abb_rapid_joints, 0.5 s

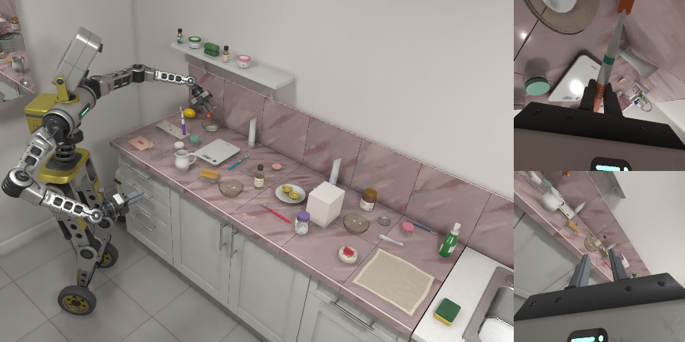R joints 39 86 -75 101 31 46 153, 442 -309 171, 64 76 1, 32 -28 90, 34. L joints 90 63 -100 55 -56 47 67, 609 485 165, 62 -27 -74, 78 7 63, 16. Torso joints 469. Base. Camera 953 -1700 1325, -2 82 -57, 99 8 8
T_ROB_R: MoveAbsJ [39.3,86.5,-75.3,100.5,30.8,46.4,153.4], vmax, fine, tool0;
T_ROB_R: g_MoveTo 33.6;
T_ROB_L: MoveAbsJ [89.8,63.3,-99.9,55.5,-55.8,47.4,67.4], vmax, fine, tool0;
T_ROB_L: g_MoveTo 15.6;
Set_torso [468.8];
Set_base [0.0,0.0,0.0];

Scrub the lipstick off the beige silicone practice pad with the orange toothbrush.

T_ROB_L: MoveAbsJ [81.5,65.0,-93.3,52.2,-40.5,44.0,69.7], vmax, fine, tool0;
T_ROB_L: g_MoveTo 0.0;
